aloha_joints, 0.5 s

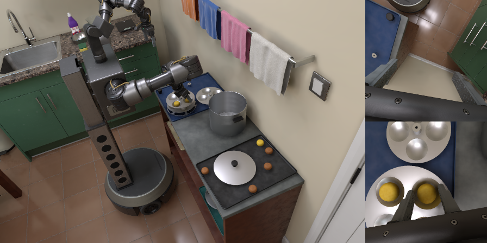R joints 102 12 -115 126 -68 -28 9, 475 -90 93, 41 10 -91, 22 -97 0, 46. L joints 146 50 -128 122 -80 33 163, 412 372 308, 0 0 -100, -16 99 0, 110. Torso joints 667. Base. Camera 46 -1363 1184, 20 69 -69, 91 -39 -12
[2.556, 0.880, -2.233, 2.136, -1.397, 0.572, 2.837, 1.00, 1.789, 0.203, -2.013, 2.192, -1.187, -0.481, 0.151, 0.42, 0.667, 0.000, 0.000, 0.000]

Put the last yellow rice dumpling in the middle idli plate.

[2.554, 0.877, -2.232, 2.137, -1.395, 0.570, 2.842, 1.00, 1.935, 0.346, -1.974, 2.280, -1.193, -0.348, 0.121, 0.42, 0.668, 0.000, 0.000, 0.000]
